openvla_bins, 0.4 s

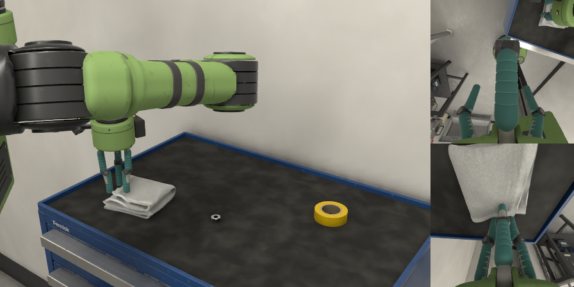R -199 84 1115, 2 92 40, 5 40 -92, 25. L -387 -90 985, 2 91 41, 99 -7 11, 102. Camera 1517, -2 -91 -41

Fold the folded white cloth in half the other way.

133 129 126 128 128 128 19 128 128 128 128 128 128 255
